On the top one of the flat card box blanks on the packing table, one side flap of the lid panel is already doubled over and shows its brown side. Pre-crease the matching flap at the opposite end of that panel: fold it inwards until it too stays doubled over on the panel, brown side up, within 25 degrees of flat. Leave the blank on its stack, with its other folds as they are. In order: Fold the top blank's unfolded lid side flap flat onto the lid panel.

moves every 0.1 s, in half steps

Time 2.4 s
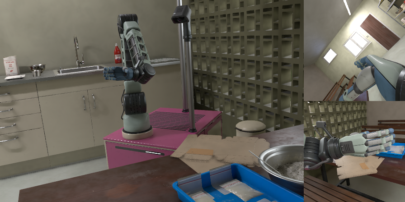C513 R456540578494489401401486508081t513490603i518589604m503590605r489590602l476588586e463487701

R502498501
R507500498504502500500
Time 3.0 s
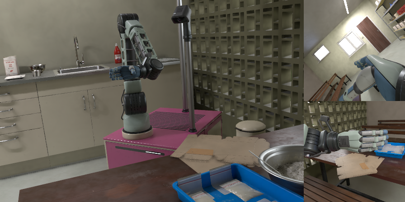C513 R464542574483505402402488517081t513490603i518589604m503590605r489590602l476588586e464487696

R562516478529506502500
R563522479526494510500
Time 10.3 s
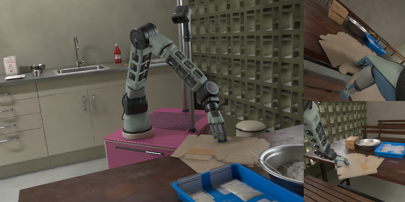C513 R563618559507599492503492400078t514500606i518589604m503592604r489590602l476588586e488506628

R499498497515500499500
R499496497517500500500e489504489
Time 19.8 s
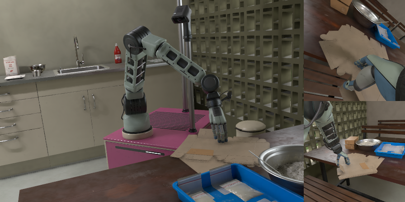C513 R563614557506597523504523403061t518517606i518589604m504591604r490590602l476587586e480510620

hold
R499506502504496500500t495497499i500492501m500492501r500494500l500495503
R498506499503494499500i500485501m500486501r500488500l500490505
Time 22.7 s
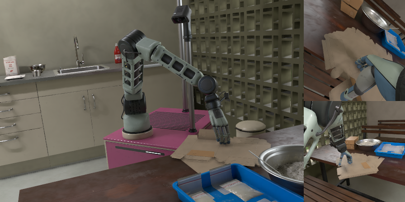C513 R561613552502597526522525406081t513496605i517594602m503591604r489584603l477583588e474513614

R494498500492518499500i500491503m500507498l500501500
R494498500494520500500i500489504m500493502
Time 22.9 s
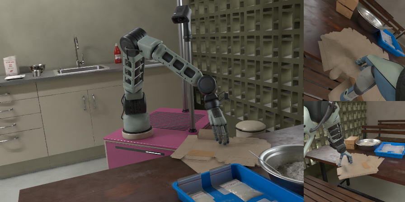C513 R561613551504597522516521404081t513495605i517591603m503599602r489584602l477584588e476511617

R490498498494520500500i500493502m500487503
R492496499494518500500m500487503
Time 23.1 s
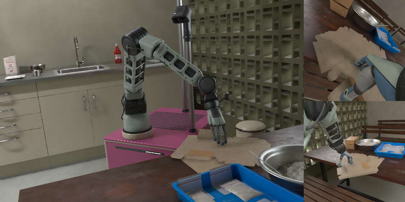C513 R560613551506598519509519402080t513495605i517585605m503591604r489584602l477584588e478510619

R491498496496520500500
R492498499496520500500
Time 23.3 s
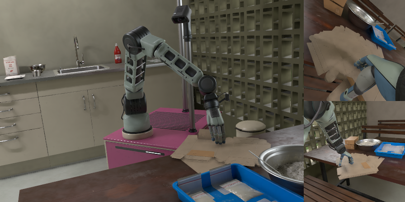C513 R559614550507598517501517401076t513495605i517584605m503585605r489584602l477584588e480509620

R490498498496518500500m500499500
R490496498496518500500
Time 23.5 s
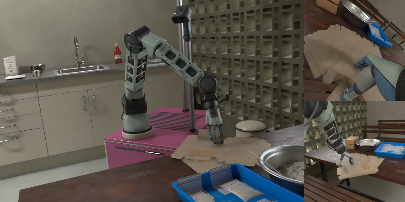C513 R558614550508599515494516401076t513495605i517584605m503584606r489584602l477584588e481509621

R490498498497520501500
R489500496500520500500
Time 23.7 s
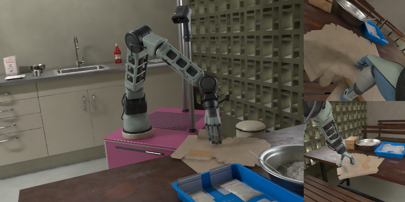C513 R557613549509599513487514402076t513495605i517584605m503584606r489584602l477584588e482508622

R488502493505516498500
R491506495510510497500
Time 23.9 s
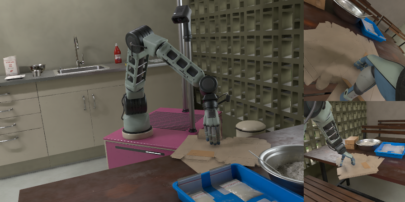C513 R555614549510598514481516403076t513495605i517584605m503584606r489584602l477584588e482509621

R497506497511504498500
hold
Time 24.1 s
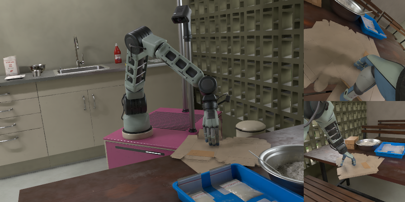C513 R555614548511598518479520404076t513495605i517584605m503584605r489584602l477584588e481510620

R499506504
hold
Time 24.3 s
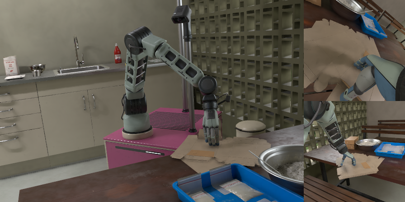C513 R555614548511598518479520404076t513495605i517584605m503584605r489584602l477584588e481510620

hold
R498506499507500498500t500504500i500495500m500495501r500495500l500497502
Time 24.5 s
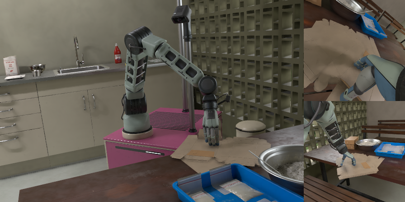C513 R555614548511598518479520404076t513495605i517584605m503584605r489584602l477584588e481510620

R498504495511500498500t500511500i500489500m500494501r500489500l500491504
R498504495511500498500i500495500m500494501r500495500
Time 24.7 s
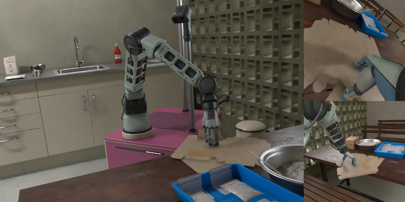C513 R555614547512597521479523405067t513499605i517578605m504581605r489579602l477580590e480511618

R499506497510498497500t500504500i500495500m500494501r500495500l500497501
R500506496510498497500t500502500m500494501r500497500l500498501
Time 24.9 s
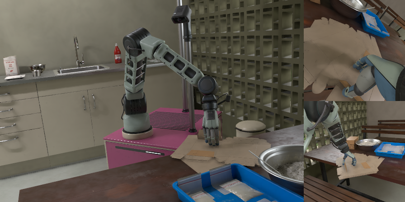C513 R555614547512596524479526406060t513505605i517576605m504579604r489576602l477576592e479512617

R500506496508500496500m500494501
R501506498507500498500t500512499i500495500m500497500
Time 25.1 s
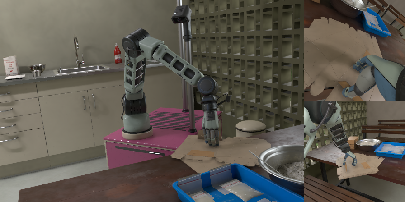C513 R554614545513596526479528406057t513505605i517573605m504575605r489573602l477575592e478513615

R500506500507500498500t501525497i500488500m500495501
Rt502529495i500486499m500494500r500497500l500497500
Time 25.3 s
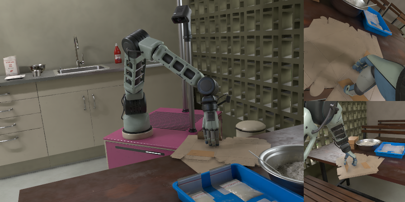C513 R554614545513595528479530407044t513515604i517569605m504573604r489573602l477575592e478514614

Rt501513498i500494500m500497501
Rt500506499i500493499m500492500r500490500l500490500
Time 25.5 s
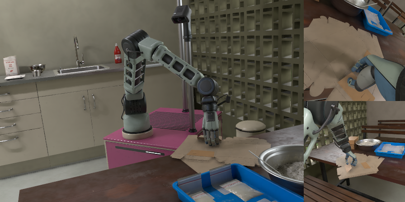C513 R554614545513595528479530407022t514530601i517561605m504569604r490571602l477572592e478514614

Rt499487503i500506501m500500501r500502500l500501500
R499502502t499486503i501507501m500502501l500505499
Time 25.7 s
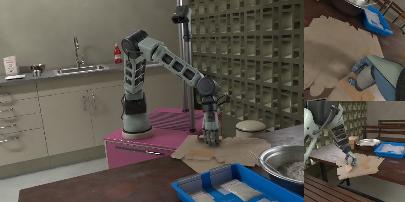C513 R554615545514595528479531407022t514528602i517560605m504565604r489567602l477568592e478514614

R499500502i500512501l500507499
Ri500511500r500503500
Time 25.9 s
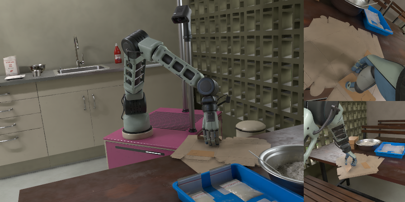C513 R555615545514595529479531407035t513518605i517564606m504567604r490570602l477574592e478514614

Rt500498500i500512500r500501500
Ri501512499r500499500
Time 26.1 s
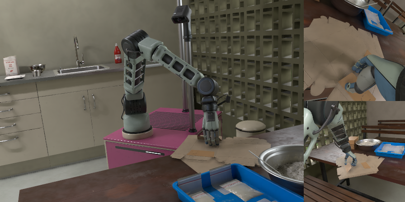C513 R555614545514595529479531407039t513516605i517567606m504568605r490571602l476574591e478514614

Ri501512499r500502500
Ri501513499
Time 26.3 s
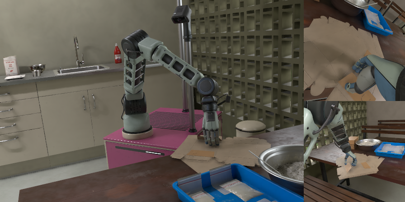C513 R555614545514595528479531407041t513516605i517570605m504568605r490572602l476574591e478514614

Ri502513499
Ri502513499
Ri502513499
Ri501513499
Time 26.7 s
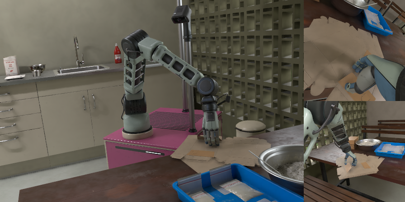C513 R555614545514595528479531407043t513516605i518573605m504569605r489573602l476574591e478514614

hold
Ri500512499
Ri499511499
R497498497
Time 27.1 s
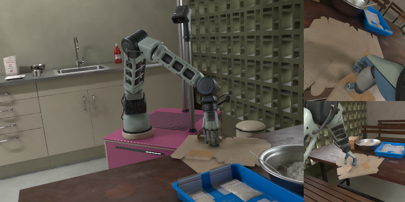C513 R555614545514595528480531407044t513516605i518574605m504570605r489573602l476574591e478514614

R494492493499500502500i499510499e503498503
R492492486i499506499e502500501
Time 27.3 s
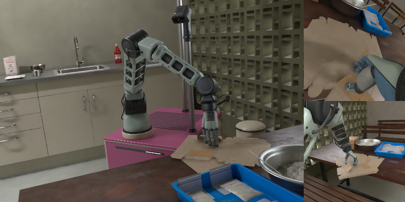C513 R554613544513595528479530407048t513516605i517582604m504570605r489573602l476574591e478513614

R494494483i500496501
R491500484503500499500i501492501
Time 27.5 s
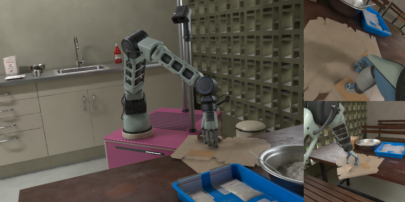C513 R553613542513595528479530407047t513516605i517580605m504570605r489573602l476574591e478514614

R496502488505500498500i501492501
R498506495501500498500
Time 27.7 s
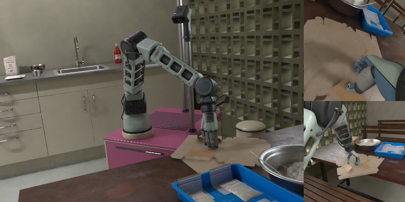C513 R553614540514594530479532408044t513515605i517574605m504570605r489573602l476574591e477515612

R499508502493498502500
R502508507485498505500i500499500
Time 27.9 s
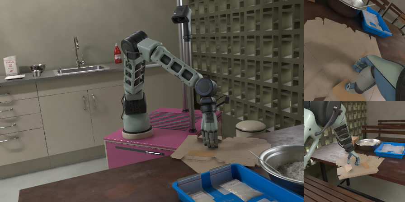C513 R552614540513596526480528406043t513515605i518573605m504570605r489573602l476574591e477515612

R503510510479500505500i500499500
R502510511477500504500
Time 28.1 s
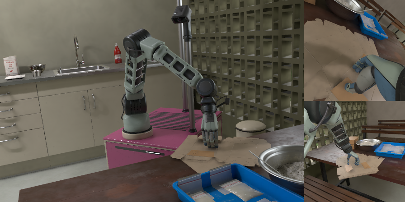C513 R553615541511598517479519404043t513516605i517572605m504569605r489573602l476574591e480513615

R502510511476500506500i501500500
R501510509479500505500i501501500
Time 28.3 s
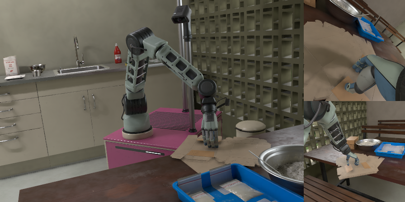C513 R553616541509599508479510403043t513516605i518572605m504570604r489573602l476574591e483511619

R501508509482500504500
R502506507484500503500i500501500
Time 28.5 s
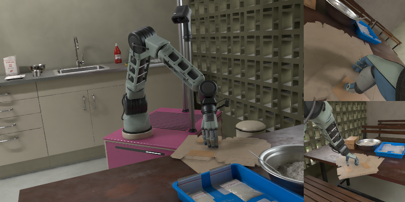C513 R553616541508600502479503402043t513516605i518573605m504570604r489573602l476574591e485510621

R502504507489500502500
R500504504i499500500
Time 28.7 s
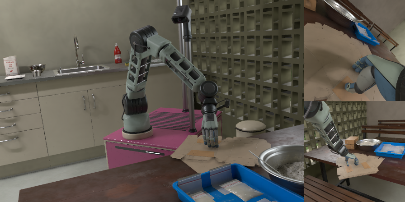C513 R553616541507600498479500402043t513516604i518573605m504570605r489573602l476574591e487509623

R501504503497500501500
R499504502
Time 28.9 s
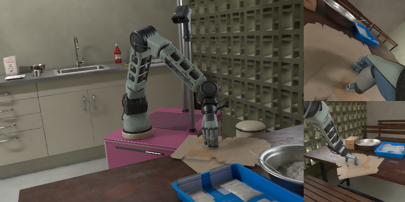C513 R553616541507600497479499402043t512516604i518573605m504570605r489573602l476574591e487509623

hold
R499502502
R499492502
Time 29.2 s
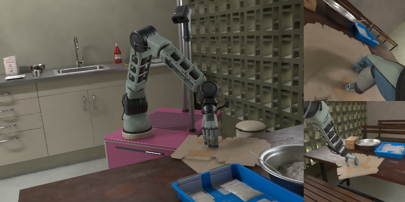C513 R553616541507600498479499402043t513516604i517573605m504570605r489573602l476574591e487509623

R499476502t500499500i500501500m500501500r500501500l500501500
R499456502t500492500i500504500m500504500r500504500l500504499
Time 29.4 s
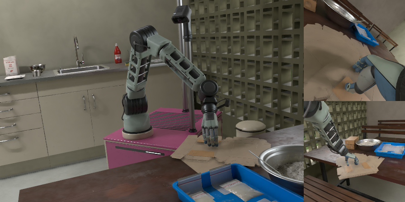C513 R553614541507600498479499402044t513516604i517573605m504570605r489573602l476575591e487508624

R500442506497500501500t500483500i500513500m500513500r500512500l500509496
R508438531489500502500t500478500i500514499m500518500r500514500l500511495
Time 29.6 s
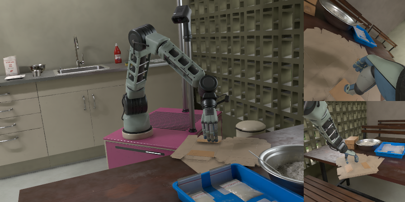C513 R553608542506600497479498402056t513509605i518579606m504575605r489578602l476579590e485506626

R514442552477498504500t500481499m500515500r500510500
R517442564470496506500i500503499r500505500l500505497
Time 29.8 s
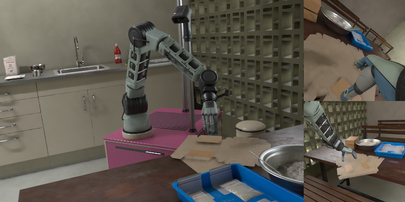C513 R554602547505599489479490403081t513494605i518587605m504587605r489587602l476586587e486502633

R516442566470496506500r500503500l500502499
R515444563470498506500
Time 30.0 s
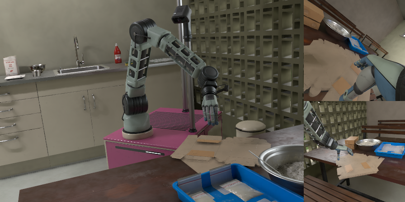C513 R556596553503597478481479404081t513490604i518587605m504590605r489589602l476588586e487498641

R514450559473498505500
R509468538483498504500
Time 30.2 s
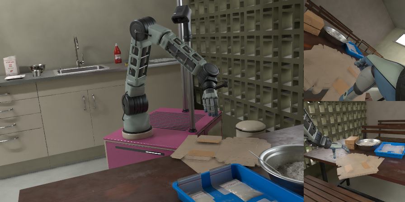C513 R557590559502594467483468407081t513490603i518588605m504590605r489590602l476588586e487496648

R503488514495500502500
hold
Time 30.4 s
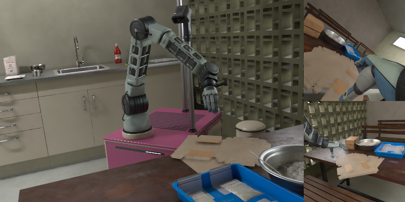C513 R558589561501594465483466408081t513490603i518588605m504590605r489590602l476588586e487495649

hold
hold
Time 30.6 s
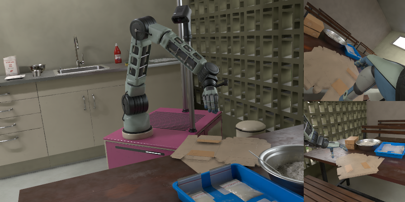C513 R558589561501594465483466408081t513490603i518588605m504590605r489590602l476588586e487496649

hold
hold
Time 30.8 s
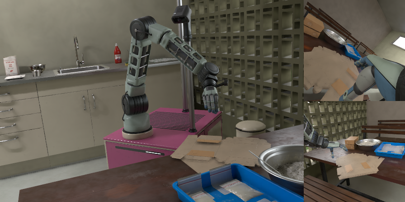C513 R558589561501594465483466408081t513490603i518588605m504590605r489590602l476588586e487496649

hold
hold
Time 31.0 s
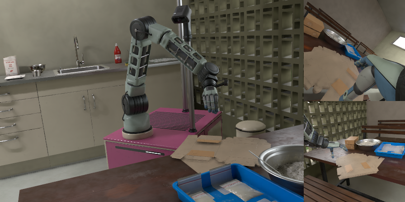C513 R558589561501594465483466408081t513490603i518588605m504590605r489590602l476588586e487496649

hold
hold
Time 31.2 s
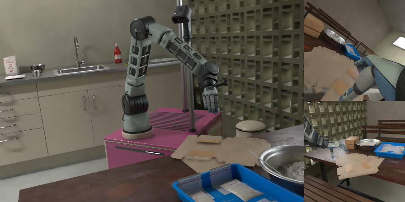C513 R558589561501594465483466408081t513490603i518588605m504590605r489590602l476588586e487496649

done
